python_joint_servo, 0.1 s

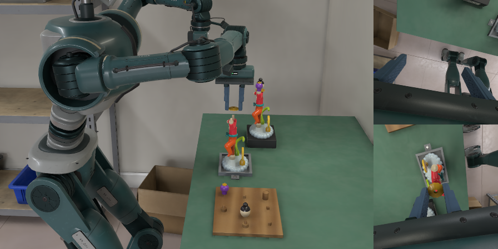R joints 98 6 -92 84 -82 90 -11, 438 48 201, -1 -1 -100, -100 3 1, 29. L joints -8 109 18 126 -69 87 -140, 325 343 251, 0 0 -100, 0 -100 0, 110. Torso joints 374. Base. Camera 413 -1366 702, -8 93 -37, 100 8 -1
right.servo_j([1.707, 0.100, -1.613, 1.464, -1.427, 1.567, -0.184])
right.gripper.move(0.029)
left.servo_j([-0.132, 1.897, 0.307, 2.205, -1.213, 1.511, -2.446])
left.gripper.move(0.110)
torso.move(0.374)
base.move(0.000, 0.000, 0.000)

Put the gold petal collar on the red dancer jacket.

right.servo_j([1.687, 0.081, -1.625, 1.454, -1.447, 1.545, -0.177])
right.gripper.move(0.000)
